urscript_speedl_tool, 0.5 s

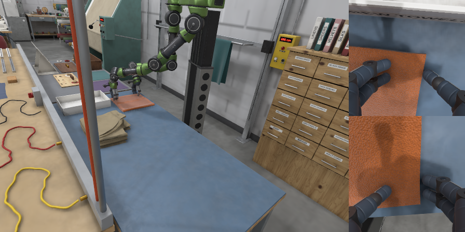R -283 719 1718, 0 100 -2, -60 2 80, 45, tips 0 -32 145, 12 31 147, -12 31 146. L -455 719 1590, 2 100 -3, -60 4 80, 46, tips 0 32 145, 12 -31 146, -12 -31 147. Base. Camera 737, 4 47 88, 100 -8 0

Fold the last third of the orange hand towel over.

speedl(in_tool([0.000, -0.013, 0.001, 0.00, 0.00, 0.00]), a=5) # right
rq_move(191) # right
set_thumb([0.000, 0.016, 0.000]) # right
set_index([0.000, -0.017, 0.000]) # right
set_middle([0.000, -0.014, 0.000]) # right
speedl(in_tool([0.002, -0.011, 0.002, 0.00, 0.00, 0.00]), a=5) # left
rq_move(191) # left
set_thumb([0.000, -0.017, 0.000]) # left
set_index([0.000, 0.014, 0.000]) # left
set_middle([0.000, 0.015, 0.000]) # left
set_base([0.000, 0.000, 0.000])
